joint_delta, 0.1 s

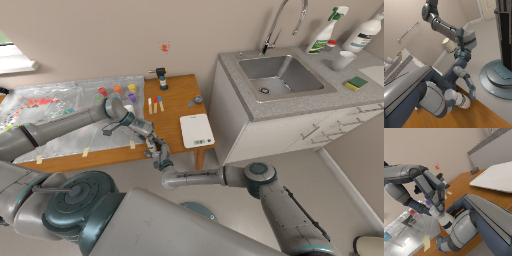R joints 58 -10 59 83 -49 69 -7, 339 343 812, 6 96 -27, 100 -7 -2, 58, tips 15 11 122, 21 84 123, 4 84 123, -12 84 120, -28 86 105. L joints 74 105 85 118 104 70 78, 342 344 862, -1 0 -100, -19 98 0, 19, tips 13 -30 122, 23 -65 123, 6 -64 122, -8 -28 65, -16 -31 57. Torso joints 810. Camera 116 26 1454, 52 21 -83, 37 -93 0

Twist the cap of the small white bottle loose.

R495506492500465511518501t500500500i500500500m500501500r500500500l500500500 L501439515452459627342485t503477491i498516496m500509496r500500498l501500501
